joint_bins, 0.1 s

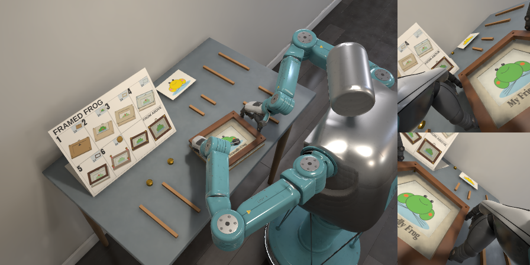R joints 109 4 -99 118 59 -99 126, 435 38 48, 1 7 -100, 98 -20 0, 54, tips 11 0 124, 13 94 125, 6 44 73. L joints 91 78 -81 131 62 -60 50, 484 278 50, -1 -8 -100, -98 18 0, 55, tips 11 1 124, 13 -94 125, 6 -44 73. Torso joints 188. Base. Camera -2 883 1234, 38 -46 -80, -77 -63 -1

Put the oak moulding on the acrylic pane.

127 128 127 128 127 128 128 140 128 128 128 128 128 128 128 128 128 127 128 128 128 127 129 128 143 128 128 128 128 128 128 128 128 128 128 128 128 128
